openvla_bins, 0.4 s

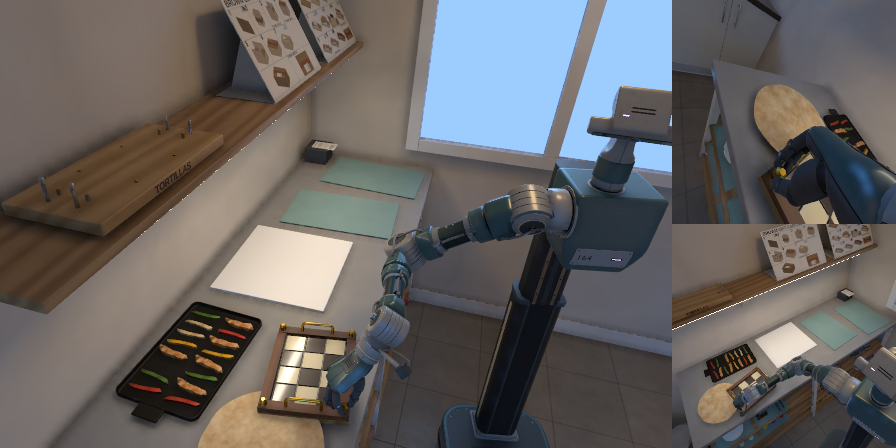R 21 417 1102, -2 84 53, -91 20 -36, 10, tips 14 33 125, 24 58 126, 6 58 125, -10 43 56, -22 42 51. Base. Camera 1009, 3 -84 -53

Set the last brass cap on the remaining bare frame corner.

127 127 129 128 128 128 0 128 128 128 128 128 128 128 128 128 128 128 128 128 128 128 128 128 128
